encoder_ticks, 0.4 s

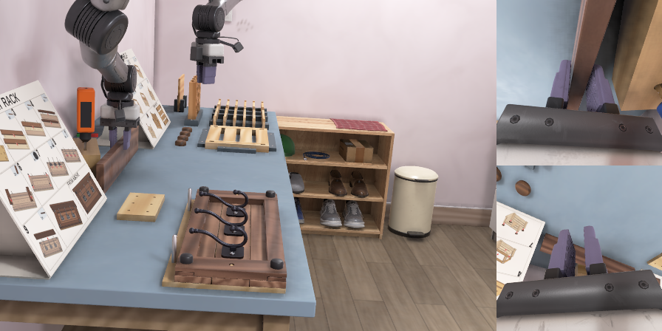R joints -47 61 -39 136 1 -65 28, 20 -290 229, 0 0 -100, -64 77 0, 15. L joints 30 0 -103 72 32 -68 2, 228 -86 71, 0 0 -100, 100 0 0, 23. Torso joints 763. Base. Camera -96 1559 462, -1 -97 -25, -100 0 6
1519,2740,1603,3594,2055,1304,2363,15,2390,2049,873,2863,2412,1279,2067,23,763,0,0,2048

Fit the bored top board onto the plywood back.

1519,2740,1603,3594,2055,1304,2363,15,2391,2051,874,2871,2412,1273,2069,0,763,0,0,2048
